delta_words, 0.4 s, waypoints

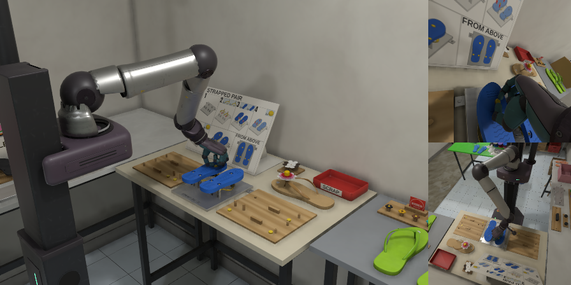R -13 748 1541, 0 100 0, 100 0 7, 2, tips 18 32 107, 19 55 109, 6 44 65, -10 42 58, -22 41 53. Base. Camera 800, -1 38 92, 100 3 0

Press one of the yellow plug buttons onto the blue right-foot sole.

R down 3 tipaway 0 close 2t500502498i500495497m500500500r500500500l500500500 B500500500
